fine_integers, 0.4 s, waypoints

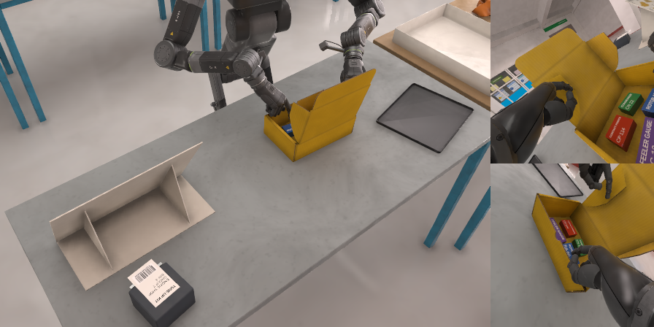R 395 -145 66, -4 -3 -100, 72 69 -5, 0, tips 33 78 94, 28 110 122, 5 40 64, -10 38 59, -22 38 54. L 504 75 138, 44 -25 -86, -75 42 -50, 0, tips 33 -78 95, 29 -111 121, 5 -40 64, -10 -37 59, -22 -38 55. Base. Camera 1461 -742 1117, -62 29 -73, 41 91 1
39517,-14497,6582,-12212,-28655,740,0,3266,7819,9441,2841,11011,12151,517,4008,6373,-1004,3756,5880,-2179,3758,5434,50359,7519,13835,-14157,24201,-6511,0,3268,-7793,9455,2893,-11126,12070,543,-4032,6362,-982,-3745,5884,-2220,-3753,5459,0,0,0

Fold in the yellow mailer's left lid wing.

39180,-14796,5330,-12166,-28607,1285,0,3195,6605,10751,2846,11017,12150,517,4010,6364,-1036,3791,5917,-2158,3759,5438,43874,12732,14746,-12442,26633,-5070,0,3267,-7832,9419,2766,-11128,12064,541,-4034,6352,-975,-3717,5908,-2132,-3681,5515,7,7,3
